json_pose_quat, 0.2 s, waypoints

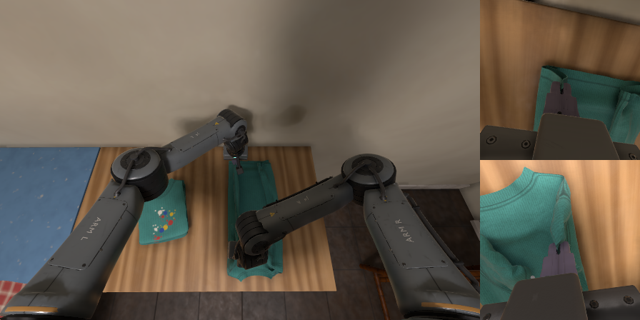R 199 8 73, 0 19 -98, 4 98 19, 3. L 556 20 55, 7 2 -100, 0 -100 -2, 3. Base. Head 0 66. Camera 220 0 815, 41 0 -91, 0 -100 0
{"right": {"position": [0.199, 0.008, 0.073], "rotation": [0.003, -0.022, -0.995, -0.093], "gripper": 0.003}, "left": {"position": [0.556, 0.020, 0.055], "rotation": [0.011, -0.999, -0.001, -0.033], "gripper": 0.003}, "base": [0.000, 0.000, 0.000], "head": [0.000, 1.150]}

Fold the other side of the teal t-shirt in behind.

{"right": {"position": [0.199, -0.022, 0.053], "rotation": [0.010, -0.047, -0.988, -0.149], "gripper": 0.000}, "left": {"position": [0.556, 0.000, 0.045], "rotation": [0.002, -1.000, -0.001, -0.027], "gripper": 0.001}, "head": [-0.011, 1.149]}
